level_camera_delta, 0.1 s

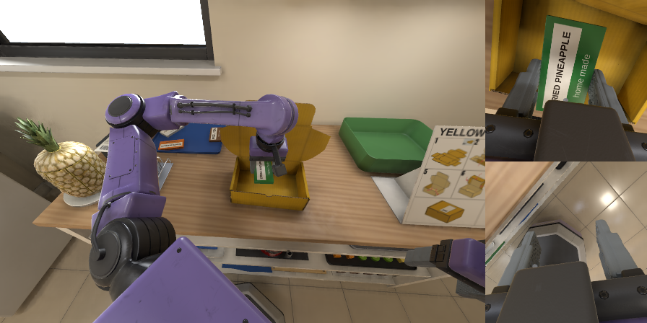R 370 366 61, 16 97 20, 79 0 -61, 67. L 65 382 340, -1 98 17, 100 1 -2, 57. Base. Head 38 46. Camera 503, 0 72 69, 100 0 0

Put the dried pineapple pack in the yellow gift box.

R500500500500500500500 L561505498500510498495 B500500500 E499500
